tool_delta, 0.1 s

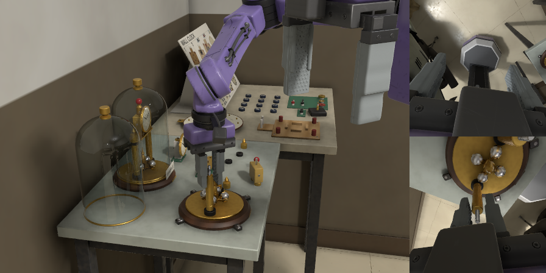R 3 444 870, 0 100 0, 92 0 39, 25. L 121 136 446, 0 100 0, -44 0 90, 94. Base. Camera 551, -1 37 93, 100 2 0

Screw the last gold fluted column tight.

R500500500500500465500 L500500500 B500500500
